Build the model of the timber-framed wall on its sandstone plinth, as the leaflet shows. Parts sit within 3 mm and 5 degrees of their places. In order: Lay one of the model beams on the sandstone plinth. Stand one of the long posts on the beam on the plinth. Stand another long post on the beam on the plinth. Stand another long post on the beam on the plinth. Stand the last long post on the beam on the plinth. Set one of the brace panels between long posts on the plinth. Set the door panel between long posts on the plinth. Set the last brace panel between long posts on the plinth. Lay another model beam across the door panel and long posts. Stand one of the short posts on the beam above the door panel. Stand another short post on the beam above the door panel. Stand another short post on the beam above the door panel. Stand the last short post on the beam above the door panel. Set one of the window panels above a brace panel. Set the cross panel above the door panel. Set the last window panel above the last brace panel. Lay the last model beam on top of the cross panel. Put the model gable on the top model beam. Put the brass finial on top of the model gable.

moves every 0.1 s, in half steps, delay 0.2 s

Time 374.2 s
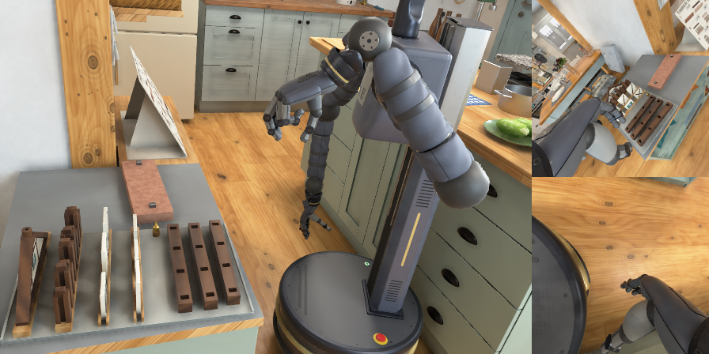C529 R587781646563574478434567534096t515488623i521606624m504606625r487607622l472604602e577650662 L521588452500600500600500491034t515478624i524428625m506429625r490460566l478461560e599595432

hold
hold
B502500499
B512500494
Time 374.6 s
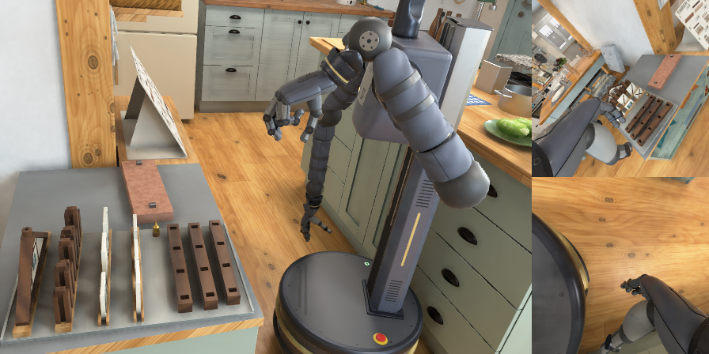C529 R588783647563574478434567534096t515488623i521606624m504606625r487607622l472604602e578652659 L521588452500600500600500491034t515478624i524428625m506429625r490460566l478461560e599595432

L497500501 B526500487
B541499479
B552499474
B557499472
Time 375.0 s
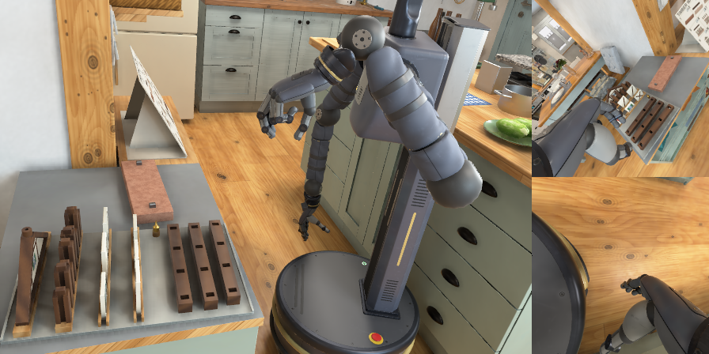C529 R585783648562575477434566536096t515488623i521606624m504606625r487607622l472604602e574652660 L515587454499600500599501490034t515478624i524428625m506429625r490460566l478461560e592595432

R500500500 B557499472
R503500499500502500500 L502498501 B553499473
B544499478
R500500500500500500500 B531499485
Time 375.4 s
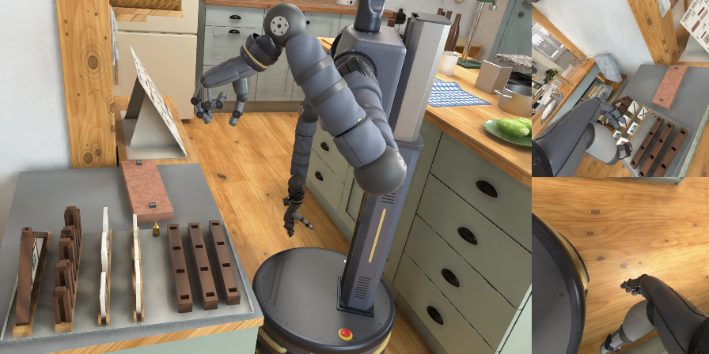C529 R568783652561574472437567541096t515488623i521606624m504606625r487607622l472604602e559652665 L482588465500600500598500482034t515478624i524428625m506429625r490460566l478461560e558594437

L507498498 B516500492
hold
hold
hold
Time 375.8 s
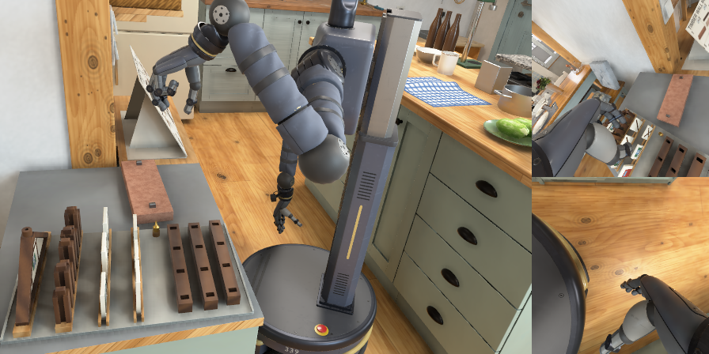C529 R558783656560574469440567544096t515488623i521606624m504606625r487607622l472604602e549652669 L462588474501600500597499477035t515478624i524428625m506429625r490460566l478461560e537594442

hold
L497484501
L501472498
L504486495500496500500
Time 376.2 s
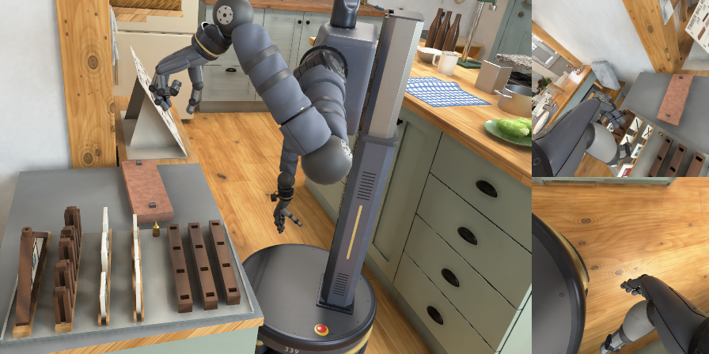C529 R558783656559574469440567544096t515488623i521606624m504606625r487607622l472604602e550652669 L463588473500600500597500477035t515478624i524428625m506429625r490460566l478461560e538594442

L504514489500492500500
L504548482500488500500
L504576478500484500500
L507594477500482500500e565546514
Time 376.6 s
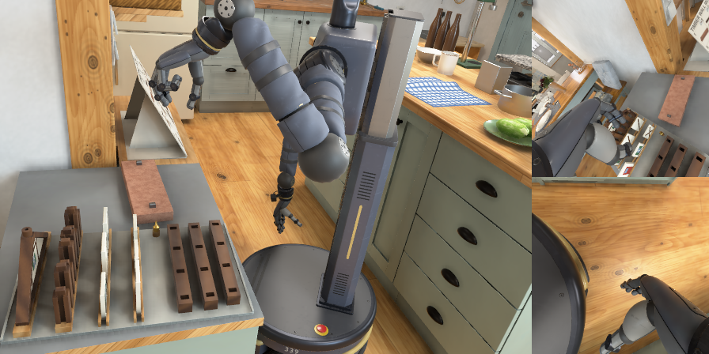C529 R558783656559574469440567544096t515488623i521606624m504606625r487607622l472604602e550652669 L464586472500600500598500480035t515478624i524428625m506429625r490460566l478461560e537594441

L507600475500482500500e563554519
L507602475500482500500e557562525
L507604475500482500500
L505604474500480500500
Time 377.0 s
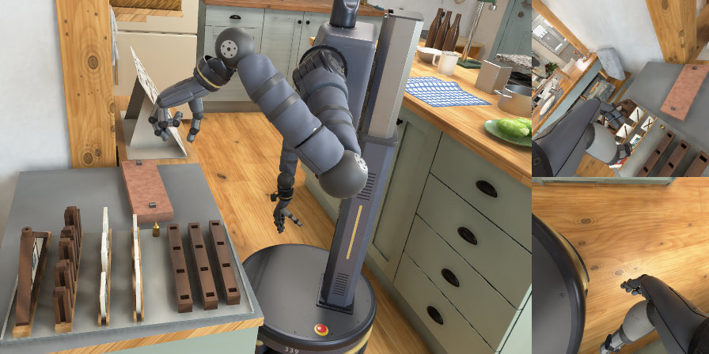C529 R558783656559574469440566544096t515488623i521606624m504606625r487607622l472604602e549652669 L465604467500600500600500492035t515478624i524428625m506429625r490460566l478461560e549604444

L508604473498480499500
L508602473497482501500
L508604473499482502500
L505604474500480500500e541528528
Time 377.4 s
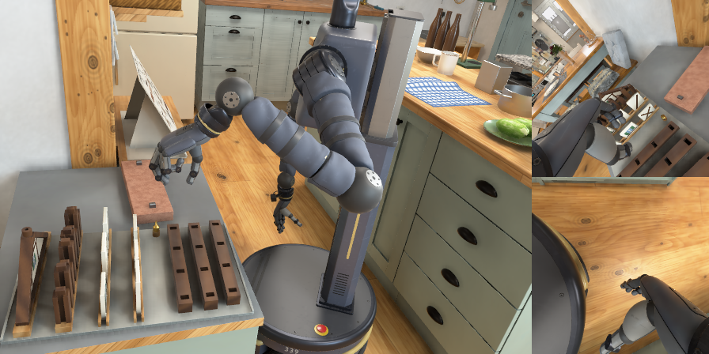C529 R558783656559574469440567544096t515488623i521606624m504606625r487607622l472604602e549652669 L466627462501600500600499507035t515478624i524428625m506429625r490460566l478461560e560614450

L507602475500480500500
L506594479500484500500
L504584482499488502500
L502566490
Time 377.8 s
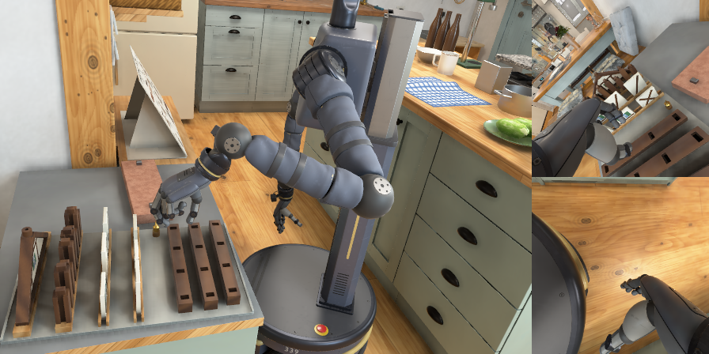C529 R558783656559574469440567544096t515488623i521606624m504606625r487607622l472604602e550652669 L468649456501600500598499520035t515478624i524428625m506429625r490460566l478461560e569621457

L501546496500498500500
L501528498500498500500
L500518500
hold
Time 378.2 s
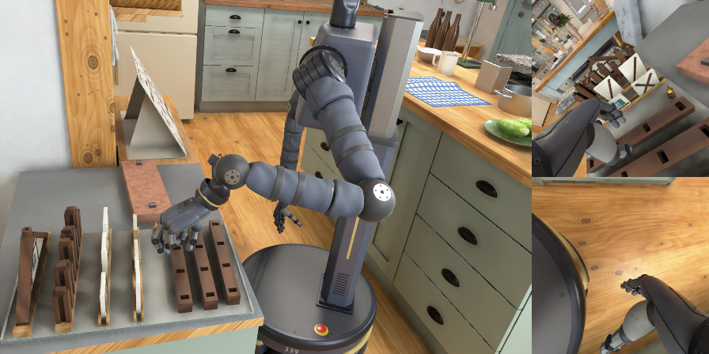C529 R558783656559574469440567544096t515488623i521606624m504606625r487607622l472604602e550652669 L468664454500600500597500526035t515478624i524428625m506429625r490460566l478461560e571626461

hold
L500500500
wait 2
L502514501
L503528503t500495500i500504500m500504500
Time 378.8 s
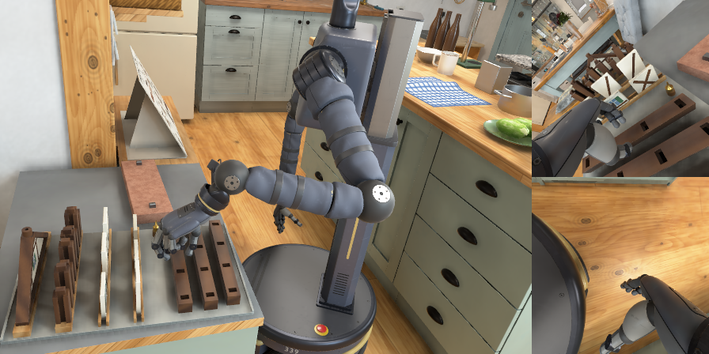C529 R558783656559574469440567544096t515488623i521606624m504606625r487607622l472604602e550652669 L468666454500600500596500526035t515478624i524428625m506429625r490460566l478461560e571627462

L503530503t500494500i500510500m500505500
L501524503i500507500m500505500
Lt500495500i500505500m501505500
L500506500t500499500i500501500m501503500
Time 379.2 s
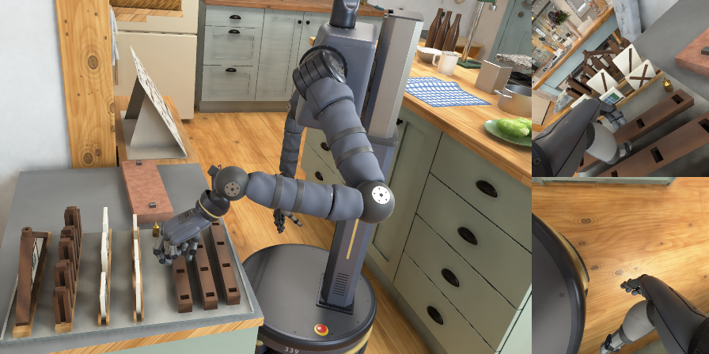C529 R558783656559574469440567544096t515488623i521606624m504606625r487607622l472604602e550652669 L469671454500600500596500526027t515474624i524432625m506432625r490460566l478461560e572628464

Lt501488497i499506498m500504498r500500499l500500499
Lt502478493i498511497m499508496r500500497l501500497
L500500500t503470489i498514495m499512494
Lr500500497l501499497
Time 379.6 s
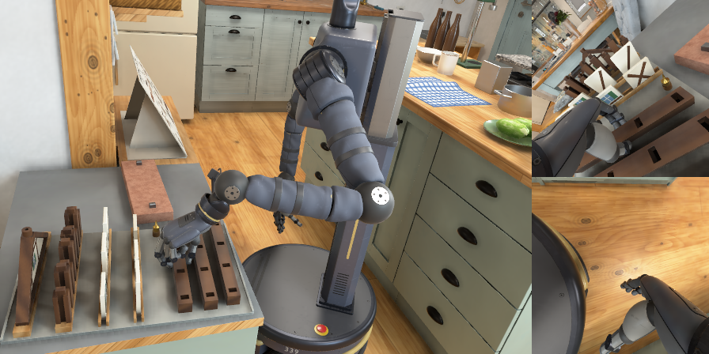C529 R558783656559574469440567544096t515488623i521606624m504606625r487607622l472604602e550652669 L469672454500600500596500526024t515474625i524435626m507435626r490460566l478461560e572629464

Li498516495m499513495r500500497l501499497
Lr500500497
L500496500r500500497l500500498
L500480500
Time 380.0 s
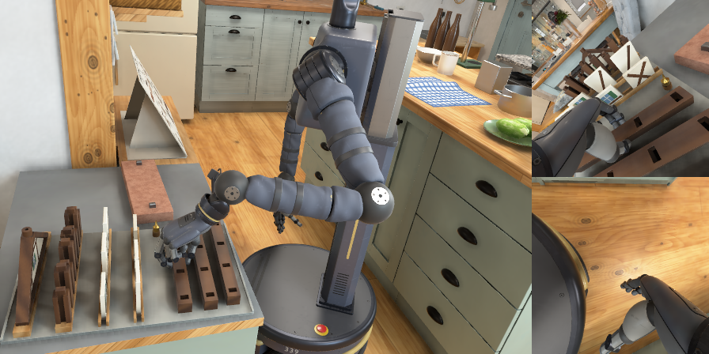C529 R558783656559574469440567544096t515488623i521606624m504606625r487607622l472604602e550652669 L469672454500600500596500526022t515472624i524435625m506435625r490460562l479460556e572629464

L499460504r500499497l500500498
L492436516
L483426534500498500500
L471438562r499499498l500499499e459490474
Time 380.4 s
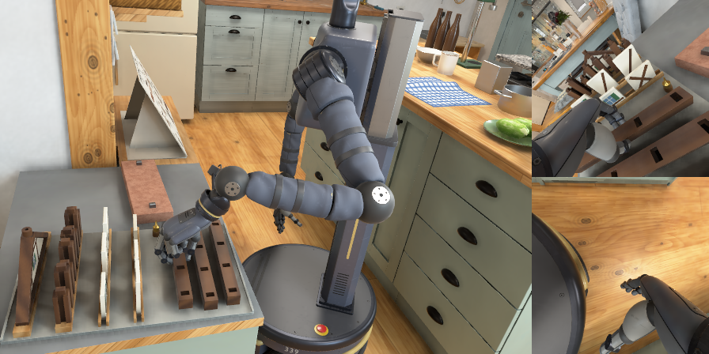C529 R558783656559574469440567544096t515488623i521606624m504606625r487607622l472604602e550652669 L469668454500600500596500526022t515472624i524435626m506435625r490460559l479460553e572628463

L460460583500496500500
L455480597
L452492600500496500500r500498499l500499499
L452500601500496500500
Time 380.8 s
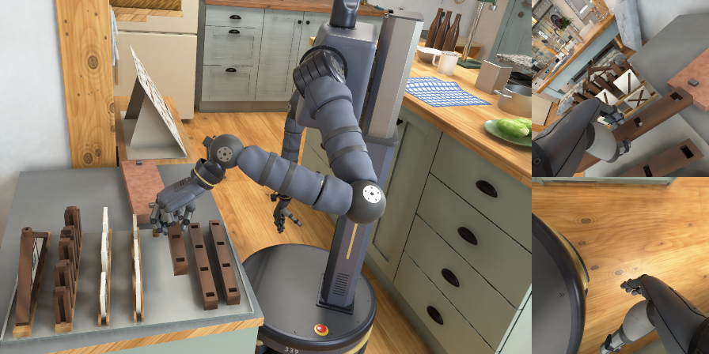C529 R558783656559574469440567544096t515488623i521606624m504606625r487607622l472604602e550652669 L463656466500600500596500528022t515472624i524435626m506435625r490458556l478459552e564626458

L452500601500496500500
L453498602500496500500
L454498600502496501500
L454500600503496499500
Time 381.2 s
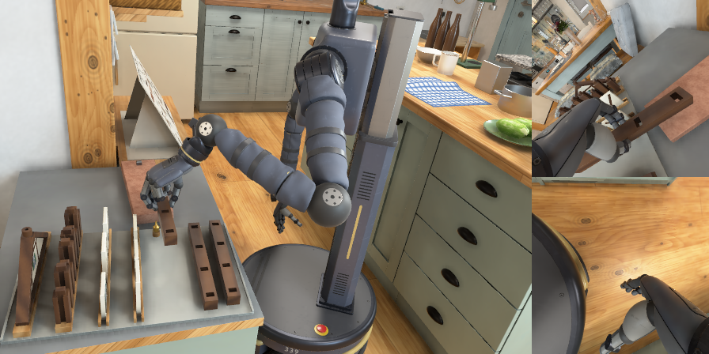C529 R558783656559574469440567544096t515488623i521606624m504606625r487607622l472604602e550652669 L452655490500600499595500531022t515472624i524435626m506435625r490457556l478458551e538628456

L453500602503496499500
L452500601
L453498602500498500500
L458500595499496502500
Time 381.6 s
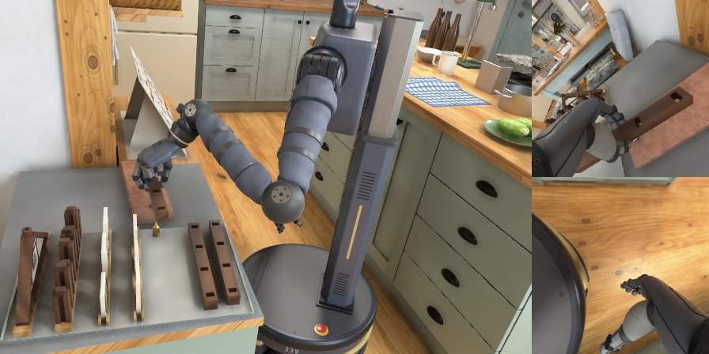C529 R558783656559574469440567544096t515488623i521606624m504606625r487607622l472604602e550652669 L443656509501600500594499534022t515472624i524435626m506435625r490457556l478458551e520633463

L463506582
L475518555
L488528527
L497526509
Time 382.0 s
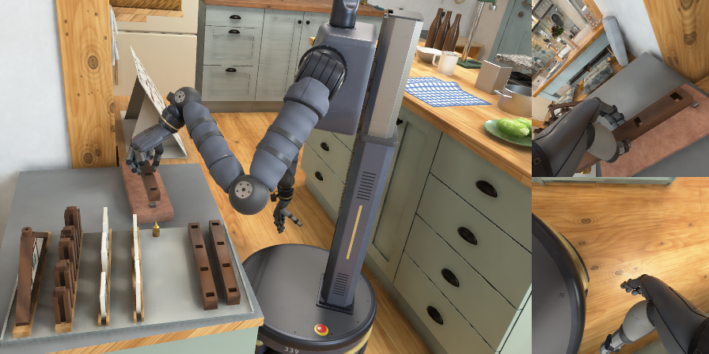C529 R558783656559574469440567544096t515488623i521606624m504606625r487607622l472604602e550652669 L434656529500600499593500537022t515472624i524435626m506435625r490457556l478458551e504641480

L499518502
L500510500
hold
hold
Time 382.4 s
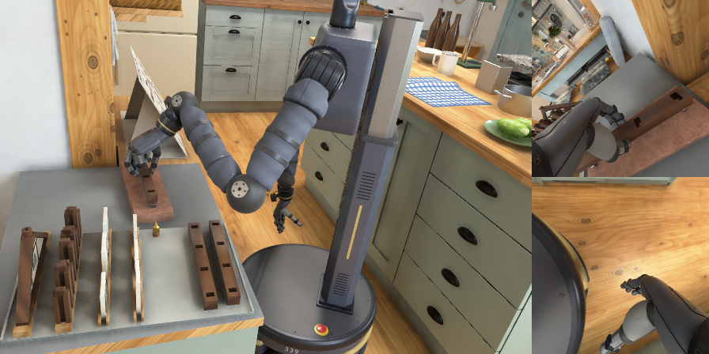C529 R558783656559574469440567544096t515488623i521606624m504606625r487607622l472604602e550652669 L432662533500600500593500536022t515472624i524435626m506435625r490457556l478458551e504643484

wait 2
L501500503
L502502505502498501500
L504506508
L502508505501500503500
